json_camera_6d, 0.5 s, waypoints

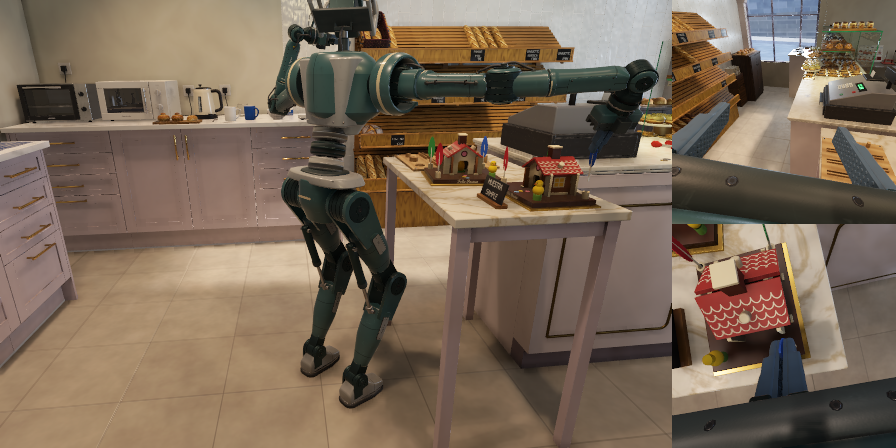R 703 -207 1155, -5 67 74, 99 -5 11, 1. L 31 -787 1828, 94 -1 35, 30 53 -79, 110. Base. Camera 1226, -1 -94 -34
{"right": {"position": [0.703, -0.207, 1.155], "rotation": [-0.112, -0.739, 0.664, 0.993, -0.052, 0.110], "gripper": 0.001}, "left": {"position": [0.031, -0.787, 1.828], "rotation": [0.182, -0.845, -0.503, 0.301, 0.534, -0.790], "gripper": 0.110}, "base": [0.000, 0.000, 0.000]}

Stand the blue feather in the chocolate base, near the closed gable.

{"right": {"position": [0.703, -0.193, 1.161], "rotation": [-0.112, -0.737, 0.666, 0.993, -0.052, 0.109], "gripper": 0.000}, "left": {"position": [0.031, -0.787, 1.828], "rotation": [0.182, -0.845, -0.503, 0.301, 0.534, -0.790], "gripper": 0.110}, "base": [0.000, 0.000, 0.000]}
